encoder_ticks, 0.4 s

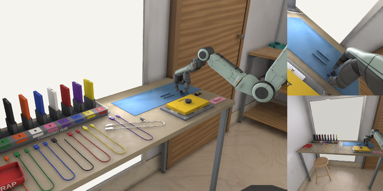R joints 43 15 101 0 -79 0, 525 -388 837, 0 0 -100, 73 -68 0, 18, tips 20 30 149, 20 81 150, 8 52 89, -13 48 80. Torso joints 619. Base. Camera 767 991 1388, -2 -92 -39, -100 1 1
2537,2221,3195,2048,1151,2047,18,20,30,149,20,81,150,8,52,89,-13,48,80,619,0,0,2048

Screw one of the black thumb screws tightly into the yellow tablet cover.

2537,2218,3188,2048,1161,2047,13,20,34,148,20,79,150,8,52,90,-13,48,80,619,0,0,2048
